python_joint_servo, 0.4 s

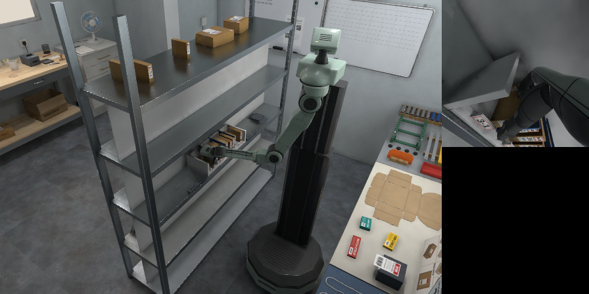R joints 72 15 72 -48 -52 26, 135 -621 69, -50 -19 -84, 5 -98 19, 88, tips 21 -9 149, 27 50 77, 5 145 147, -13 45 71. Torso joints 827. Base. Camera 1554 440 1440, -67 -45 -58, -56 83 1
arm.servo_j([1.259, 0.260, 1.254, -0.837, -0.900, 0.461])
arm.gripper.move(0.088)
arm.move_thumb(0.021, -0.009, 0.149)
arm.move_index(0.027, 0.050, 0.077)
arm.move_middle(0.005, 0.145, 0.147)
arm.move_ring(-0.013, 0.045, 0.071)
torso.move(0.827)
base.move(0.000, 0.000, 0.000)

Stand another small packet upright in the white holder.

arm.servo_j([1.259, 0.258, 1.267, -0.831, -0.907, 0.451])
arm.gripper.move(0.092)
arm.move_thumb(0.021, -0.012, 0.148)
arm.move_index(0.027, 0.050, 0.078)
arm.move_middle(0.005, 0.146, 0.147)
